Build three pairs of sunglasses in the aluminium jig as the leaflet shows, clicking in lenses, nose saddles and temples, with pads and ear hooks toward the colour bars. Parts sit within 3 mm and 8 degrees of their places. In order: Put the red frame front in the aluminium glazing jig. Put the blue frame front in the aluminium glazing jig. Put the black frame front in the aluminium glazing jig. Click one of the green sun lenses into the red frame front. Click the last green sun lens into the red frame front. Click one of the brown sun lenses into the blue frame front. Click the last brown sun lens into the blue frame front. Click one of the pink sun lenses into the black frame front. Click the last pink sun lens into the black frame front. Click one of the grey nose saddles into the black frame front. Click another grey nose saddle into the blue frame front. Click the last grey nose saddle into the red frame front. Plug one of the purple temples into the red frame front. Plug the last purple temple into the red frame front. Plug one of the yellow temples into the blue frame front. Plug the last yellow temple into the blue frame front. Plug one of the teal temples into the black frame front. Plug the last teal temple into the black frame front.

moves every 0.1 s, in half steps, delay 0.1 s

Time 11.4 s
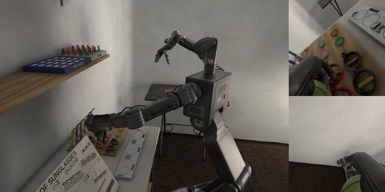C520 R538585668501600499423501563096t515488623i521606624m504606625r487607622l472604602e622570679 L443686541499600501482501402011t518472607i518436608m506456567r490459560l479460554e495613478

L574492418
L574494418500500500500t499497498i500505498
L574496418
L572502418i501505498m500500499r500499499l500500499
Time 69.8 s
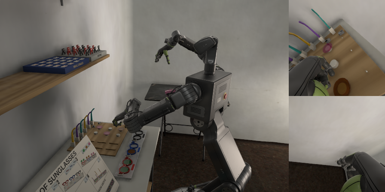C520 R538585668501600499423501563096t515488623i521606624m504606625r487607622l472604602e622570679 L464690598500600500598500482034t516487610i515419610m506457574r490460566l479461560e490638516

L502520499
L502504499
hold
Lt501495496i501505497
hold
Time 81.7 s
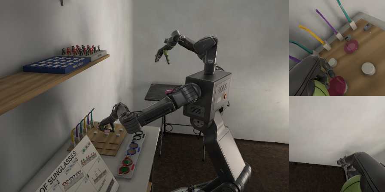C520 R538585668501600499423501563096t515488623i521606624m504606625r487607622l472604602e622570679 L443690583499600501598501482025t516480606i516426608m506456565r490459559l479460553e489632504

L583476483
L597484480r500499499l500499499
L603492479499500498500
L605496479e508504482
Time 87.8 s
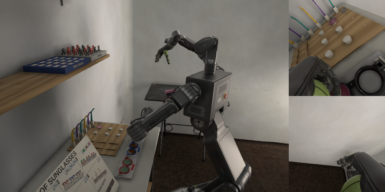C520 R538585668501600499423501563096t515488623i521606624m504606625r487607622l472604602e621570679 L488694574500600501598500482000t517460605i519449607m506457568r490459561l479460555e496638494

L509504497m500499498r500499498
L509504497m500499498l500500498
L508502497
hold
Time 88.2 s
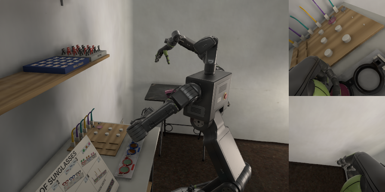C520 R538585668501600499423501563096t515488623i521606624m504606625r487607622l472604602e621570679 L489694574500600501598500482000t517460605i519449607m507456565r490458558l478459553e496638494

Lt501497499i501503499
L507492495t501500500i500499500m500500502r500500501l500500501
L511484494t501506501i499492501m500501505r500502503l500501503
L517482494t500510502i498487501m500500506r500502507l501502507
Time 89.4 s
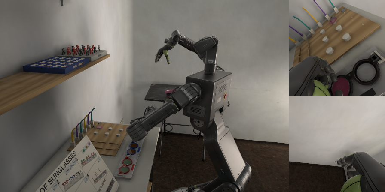C520 R538585668501600499423501563096t515488623i521606624m504606625r487607622l472604602e621570679 L494692572500600501598500482009t518470606i518436608m507457574r490460566l479461560e496638494

L502526499
L502522499
L503530497i499499501
L503536497i499499502
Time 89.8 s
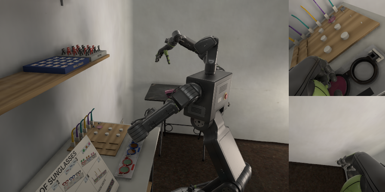C520 R539585668500600499423501563096t515488623i521606624m504606625r487607622l472604602e621570679 L494695573499600502598502482008t517470605i518436606m507457574r490460566l479461560e497639494

L502536495t501501503
Lt501500502i500500502
Lt501497501i500503500m500500497r500499498l500499498
Lt501493500i501507499r500500497l501500497
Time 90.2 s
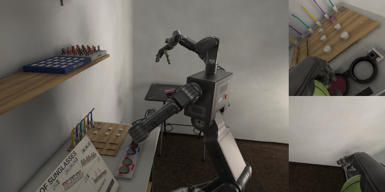C520 R539585668500600499423500563096t515488623i521606624m504606625r487607622l472604602e621570679 L494695573498600502598502482008t517469604i518435605m507457574r490460566l479461560e497639493

L503530497t501494500r500500498l501500498
L505516496t501498501i500504501
L505500496t500505503i499497503m500500502r500500502l500500501
L505482496t500510505i499494504l500500502
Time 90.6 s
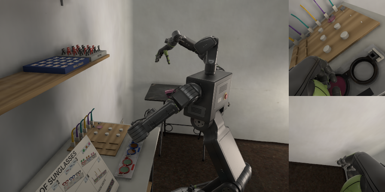C520 R539585668501600499423501563096t515488623i521606624m504606625r487607622l472604602e621570679 L493695573499600501598501482001t517464603i519439604m507457571r490460563l479461557e497640493

L500464500t499511503i498491503
L482456509t498516504i497483504m500499501r500500501l500500501
L462460518
L437470531t499510503e480478520
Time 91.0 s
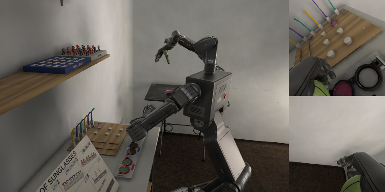C520 R538585668501600499423501563096t515488623i521606624m504606625r487607622l472604602e621570679 L491689574500600501598500482024t516480608i516425609m507456574r490460566l479461559e495638494

L420478542
L412488545
L411494543t500501500
L411496543501500502500
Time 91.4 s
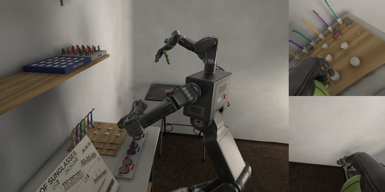C520 R538585668501600499423501563096t515488623i521606624m504606625r487607622l472604602e621570679 L473685583500600500598500482034t515487610i515419610m507456574r491460566l479461559e491634500

L410498545e485494548
L410498545
L410498545
L412500545
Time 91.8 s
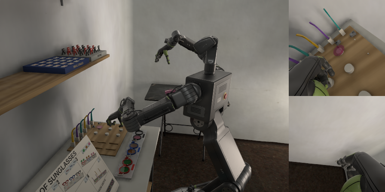C520 R538585668501600499423501563096t515488623i521606624m504606625r487607622l472604602e622570679 L452685593500600500598500482034t515487610i515419610m507456574r491460566l479461559e489633510

L415500542
L426498537
L439498531
L459500521
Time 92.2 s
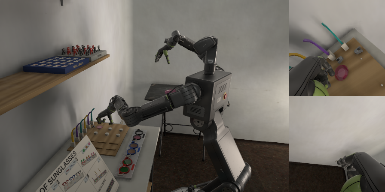C520 R538585668501600499423501563096t515488623i521606624m504606625r487607622l472604602e622570679 L434685602500600500598500482034t515487610i515419610m507456574r491460566l479461559e487633523

L474500511
L489498504
hold
hold
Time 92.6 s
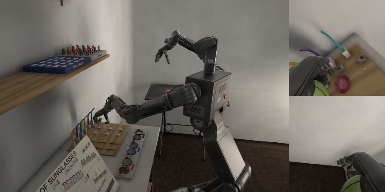C520 R538585668501600499423501563096t515488623i521606624m504606625r487607622l472604602e622570679 L429685605500600500598500482034t515487610i515419610m507456574r491460566l479461559e487632530

hold
L489516500
L479534501
L484540502500498500500e505504526
L492534501
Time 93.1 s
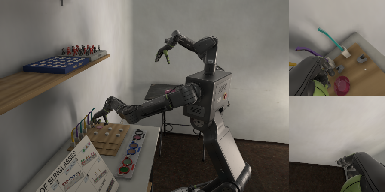C520 R538585668501600499423501563096t515488623i521606624m504606625r487607622l472604602e622570679 L426689605500600500598500482034t515487610i515419610m507456574r491460566l479461559e488633532

L497518499
L502504499
hold
hold
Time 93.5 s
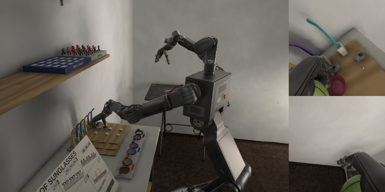C520 R538585668501600499423501563096t515488623i521606624m504606625r487607622l472604602e622570679 L425695605500600500598500482034t515487610i515419610m507456574r491460566l479461559e489634534

Lt501495496i501505497
hold
Li501505498
Lt501495500i501505500
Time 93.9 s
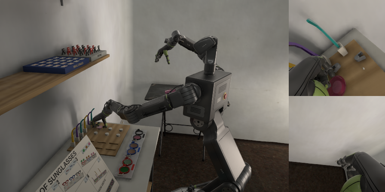C520 R538585668501600499423501563096t515488623i521606624m504606625r487607622l472604602e622570679 L425695605500600500598500482028t516482607i516424608m507456574r491460566l479461559e489634534

Lt500497500i500502500
Lt500498500i500502499
Lt499497499i500503499m500500497r500500497l500500498
Lt500497499
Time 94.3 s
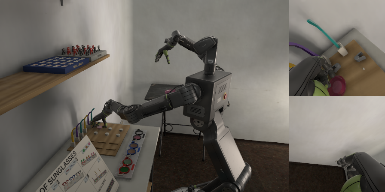C520 R538585668501600499423501563096t515488623i521606624m504606625r487607622l472604602e622570679 L425694605500600500598500482026t517481607i516425608m507456574r491460566l479461559e488633534

Lt500496499i500504499m500500497l501500497
Lm500500497r500500497
Lm500500497l501499498
L504496499m500500497r500500497l500500498
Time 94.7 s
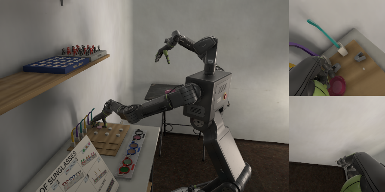C520 R538585668501600499423501563096t515488623i521606624m504606625r487607622l472604602e622570679 L425694605500600500598501482025t516481606i516425607m507456569r491460562l480461556e488633534

L506484498m500500497r499500497l500500498
L509470497
L531462491m500500497r500499498l500499498
L558464485
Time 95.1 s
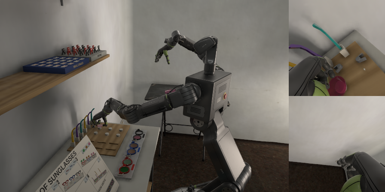C520 R538585668501600499423501563096t515488623i521606624m504606625r487607622l472604602e622570679 L427690605500600500598501483025t516480606i516426607m507456566r490460559l479461554e488633533

L580474479
L594484478r499498499l500499499
L600490476
L600494476e505506462
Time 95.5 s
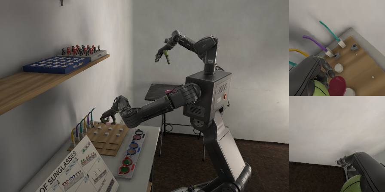C520 R538585668501600499423501563096t515488623i521606624m504606625r487607622l472604602e622570679 L445685601499600501598501482025t516480606i516426607m507456564r490458557l479459552e488634521

L600496476e506506470
L603498478e508512476
L600502476e508514482
L600504476
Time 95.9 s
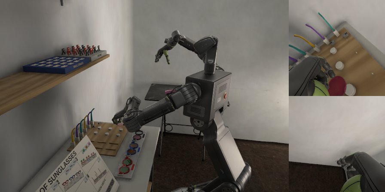C520 R538585668501600499423501563096t515488623i521606624m504606625r487607622l472604602e622570679 L466685596499600501598501483025t516480606i516426607m507456564r490458557l478459552e489636514

L600508476
L596512478499502498500
L582516481
L567516484499500498500
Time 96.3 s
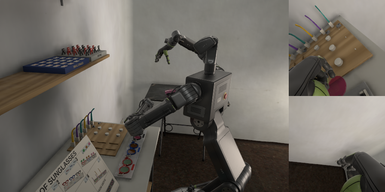C520 R538585668501600499423501563096t515488623i521606624m504606625r487607622l472604602e622570679 L487687591499600501598501482025t516480606i516426607m507456564r490458557l478459552e492641511

L547514489
L530508494e504506505
L513502495
L504500499
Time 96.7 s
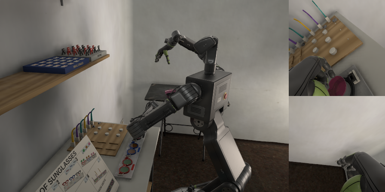C520 R538585668501600499423501563096t515488623i521606624m504606625r487607622l472604602e622570679 L496690589500600501598500482025t516480606i516426607m507456564r490458557l478459552e495644511

hold
hold
L503504497504500499500
L503512497508500499500
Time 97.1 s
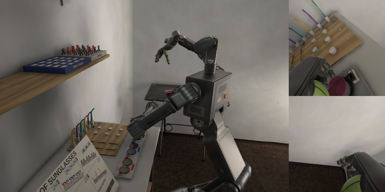C520 R538585668501600499423501563096t515488623i521606624m504606625r487607622l472604602e622570679 L496690589500600501598500482025t516480606i516426607m507456564r490458557l478459552e494644512

L501520497509500501500
L501524497
L501516497
L502504499502500499500t501497499i500503499
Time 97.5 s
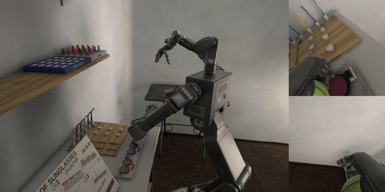C520 R538585668501600499423501563096t515488623i521606624m504606625r487607622l472604602e622570679 L496694589500600506598501482025t516480606i516426607m507456564r490458557l478459552e496646508

Lt500499500i500501500
Lt500501500i500499500
Lt499503501i499497500
Lt499504502
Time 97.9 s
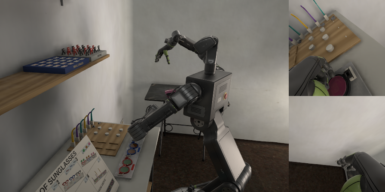C520 R538585668501600499423501563096t515488623i521606624m504606625r487607622l472604602e621570679 L496694589500600506598501482025t516480606i516425607m507456564r490458557l478459552e496646508

Lt500503502
L503504497t500503501i500499500
Lt500503501
Lt500504501
L505498496496500501500
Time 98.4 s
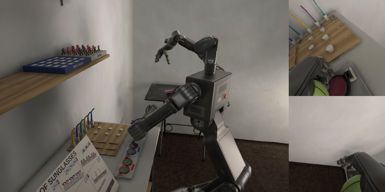C520 R538585668501600499423501563096t515488623i521606624m504606625r487607622l472604602e621570679 L496694589501600507598501482027t515481607i516422607m507456564r490458557l478459552e496645508

L505492496494500500500t501497500i500506500m500501510r500502509l500502508
L504492499494500500500t500501500i501512501
L502490499494500502500t500502500
Lt500498499i500502499r500500502l501500501
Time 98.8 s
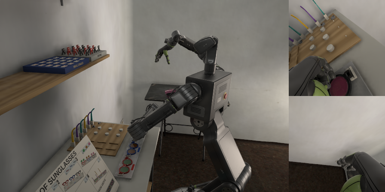C520 R538585668501600499423501563096t515488623i521606624m504606625r487607622l472604602e622570679 L497693589501600502598500482023t516482607i517431608m507457573r490460565l478461559e496646510

Lt501492498i500501498m500500498r500500497l501499498
Lt501491499i500502500m500499500r501500500l501500500
Lt501497500i500501500r500500501
Li500504500m500500499r500499500l500500499
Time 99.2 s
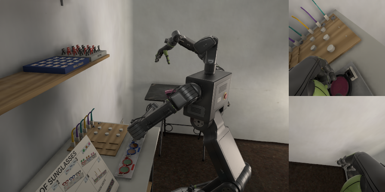C520 R538585668501600499423501563096t515488623i521606624m504606625r487607622l472604602e622570679 L497693588500600501598500482016t516476606i517434607m507457573r490460565l479461559e496646510

Lt501497500i500502500m499500501r500500501l500500501
hold
Lt501496500l500500501
Lt500499500i500502500
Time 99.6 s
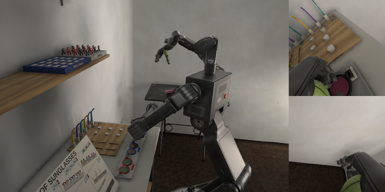C520 R538585668501600499423501563096t515488623i521606624m504606625r487607622l472604602e622570679 L497693589500600501598500482012t517473606i518435607m506457574r490460566l479461560e496646510

Lt500495498i501506498m500500498r500500498l500500498
L502500499t500498499i500502499m501500500r500500499l501500500
L501510497t500499501i500498501m500500501r499500500
L501520497t500501501r500500501l500500501
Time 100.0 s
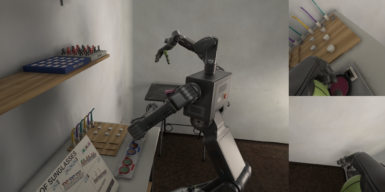C520 R538585668501600499423501563096t515488623i521606624m504606625r487607622l472604602e622570679 L497693589500600501598500482007t517470605i518438606m506457573r490460565l479461559e496646510

L501520497
L503524497
L503532497i499498502
L501538497t501501502
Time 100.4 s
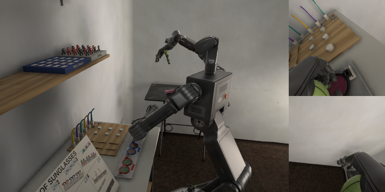C520 R539585668500600499423501563096t515488623i521606624m504606625r487607622l472604602e621570679 L497695589499600503598502482008t517470604i518436606m506457575r490460566l479461560e496646510

Li499498502
Lt501498502i500501501m500500498r500500499l500500499
Lt501496501i500504500m500500497r500500497l501500497
L501534497495502498500t501494500i500506500m500500497
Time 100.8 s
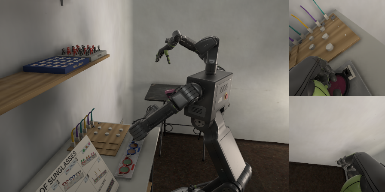C520 R539585668500600500423501563096t515488623i521606624m504606625r487607622l472604602e621570679 L497695589499600503598502483006t517468603i518437604m506457573r490460565l478461559e497647510

Lt501496501i500505501m500500497r500500497l501499497
Li500503502m500500497r500500497l501500497
L507524495t501501503i500500503l500500498e499500503
L509496495t500504504i499497504m501500500r499500500l501500500
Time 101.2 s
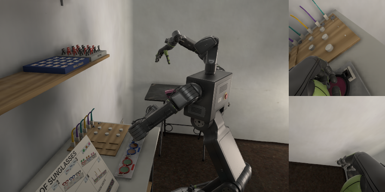C520 R539585668500600499423501563096t515488623i521606624m504606625r487607622l472604602e621570679 L496696589499600503598502482000t517463601i519441603m506457569r491460561l479461555e496647510

L509466495t500508505i498494505m500500502r500500502l500500502
L503440497t500509504i499493503m500501504
L503438497t500507502m500500505r500500502
L503462497t500503500r500500502l500500502
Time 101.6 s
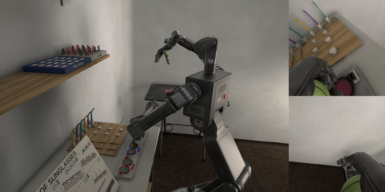C520 R538585669501600499423501563096t515488623i521606624m504606625r487607622l472604602e621570679 L497687589500600501598500482011t517472607i518434608m506457572r491460563l479461557e495644511

hold
Lr500500502l500500502
hold
L502498499l500500501
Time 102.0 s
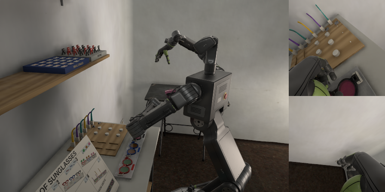C520 R538585668501600499423501563096t515488623i521606624m504606625r487607622l472604602e622570679 L497685588500600501598500482014t517473606i518433608m507457575r490460565l479461559e494643511

hold
Lt505498501i499495503m500500501
Lt527484502i499479509m499499517r500501508l500500502
Lt544465494i501452506m497467547r498489537l500500516
Lt542449480i507437491m497413541r494444553l491475542
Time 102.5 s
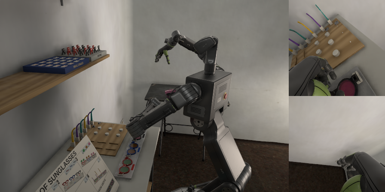C520 R538585668501600499423501563096t515488623i521606624m504606625r487607622l472604602e622570679 L497684588500600501598500482013t526470608i517426612m506457579r491461567l479461560e494643512

Lt519444469i507451483m499395507r492401526l483432534
Lt494453471i508473483m501424479r495412497l482422510
Lt489473481i505492493m501479488l488446488
Lt492491494i503500500m500499499l497483489
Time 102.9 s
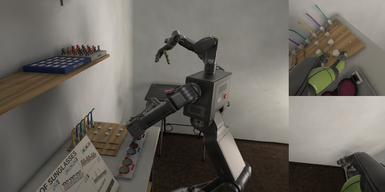C520 R538585668501600499423501563096t515488623i521606624m504606625r487607622l472604602e622570679 L497684588500600501598500482034t567407580i524361602m504355610r483372612l463401602e494643512

Lt496503506i502509508m500525516r500506505l499496496
Lt493512515i502518515m501578510r503556518l503523512
Lt485519518i502522516m501602471r506596491l513565505
Lt479519513i501522513m501576444r506587450l517577473
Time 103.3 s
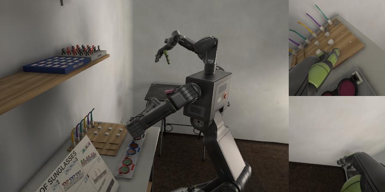C520 R538585668501600499423501563096t515488623i521606624m504606625r487607622l472604602e622570679 L497684588500600501598500482010t555401581i528368608m504385625r484377614l460387594e494643512

Lt482513506r504543439l512552454
Lt489505502r501507463l507516463
Lt497503500i500502501m500500493
Lt500502501m500499495l501499495
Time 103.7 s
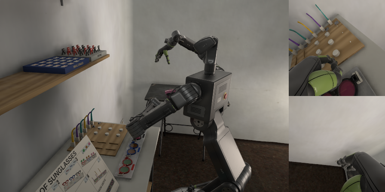C520 R538585668501600499423501563096t515488623i521606624m504606625r487607622l472604602e622570679 L497684588500600501598500482000t533420594i529389621m505461570r490463561l477463561e494643512

L488494496t500502500m500499496r500500499l501500498
L466488489500498500500l501500498
L439486479501492502500l500500498e487470471
L416484473501486504500
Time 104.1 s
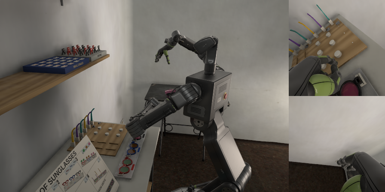C520 R538585668501600499423501563096t515488623i521606624m504606625r487607622l472604602e622570679 L493684587500600501598500482000t533422594i529390621m505460565r490463559l478463557e493642510

L402488472502480506500
L400494470504476505500
L399500469505474507500
L399502469503472509500
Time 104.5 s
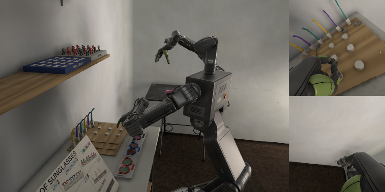C520 R538585668501600499423501563096t515488623i521606624m504606625r487607622l472604602e622570679 L472682581497600502600503496000t533422594i529390621m505460564r490463559l478463555e491636502

L399502469503470509500e494488500
L402500470503470508500e492488507
L402502470503474508500
L402504472503476508500
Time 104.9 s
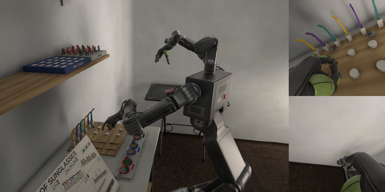C520 R538585668501600499423501563096t515488623i521606624m504606625r487607622l472604602e622570679 L449683575491600503598508519000t533422594i529390621m505460564r490463559l478463555e490633501

L409508473502480506500
L423510477502486506500
L443508483
L464506490501498502500
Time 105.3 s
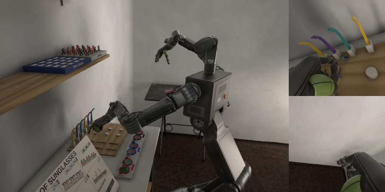C520 R538585668501600499423501563096t515488623i521606624m504606625r487607622l472604602e622570679 L429685569487599503594512533000t533422594i529390621m505460564r490463559l478463555e489633504

L483502494
hold
hold
hold
